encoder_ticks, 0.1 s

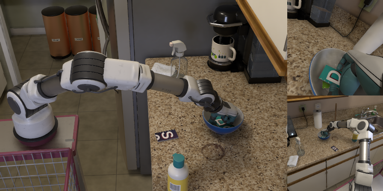R joints -46 -51 -132 83 -25 28 -12, 162 -822 25, 12 3 -99, 25 -97 0, 25, tips 17 19 107, 16 75 108, 6 44 63, -10 43 57. Camera -834 -478 951, 79 -4 -61, -7 -100 -3
1523,1464,546,2993,1769,2364,1909,25,17,19,107,16,75,108,6,44,63,-10,43,57

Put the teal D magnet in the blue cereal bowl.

1523,1465,546,2993,1769,2364,1909,10,17,22,106,17,71,107,6,44,63,-10,42,57
